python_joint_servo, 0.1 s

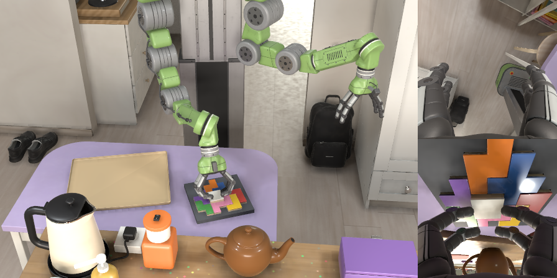R joints -25 12 21 77 144 104 65, 591 22 36, 38 12 -92, -28 96 1, 40, tips 18 -28 131, 18 29 131, -18 20 128, -18 -20 128. L joints 53 -15 95 40 111 163 161, 348 527 203, 8 -1 -100, 25 -97 2, 126, tips 18 74 147, 18 -74 147, -18 -74 147, -18 74 147. Torso joints 681. Base. Camera 1949 56 1219, -82 -3 -57, -2 100 -3
right.servo_j([-0.429, 0.201, 0.371, 1.339, 2.520, 1.816, 1.142])
right.gripper.move(0.040)
right.move_thumb(0.018, -0.028, 0.131)
right.move_index(0.018, 0.029, 0.131)
right.move_middle(-0.018, 0.020, 0.128)
right.move_ring(-0.018, -0.020, 0.128)
left.servo_j([0.929, -0.254, 1.664, 0.690, 1.943, 2.837, 2.803])
left.gripper.move(0.126)
left.move_thumb(0.018, 0.074, 0.147)
left.move_index(0.018, -0.074, 0.147)
left.move_middle(-0.018, -0.074, 0.147)
left.move_ring(-0.018, 0.074, 0.147)
torso.move(0.681)
base.move(0.000, 0.000, 0.000)

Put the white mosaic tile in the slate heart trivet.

right.servo_j([-0.430, 0.198, 0.367, 1.341, 2.524, 1.808, 1.147])
right.gripper.move(0.026)
right.move_thumb(0.018, -0.022, 0.129)
right.move_index(0.018, 0.019, 0.128)
right.move_middle(-0.018, 0.019, 0.128)
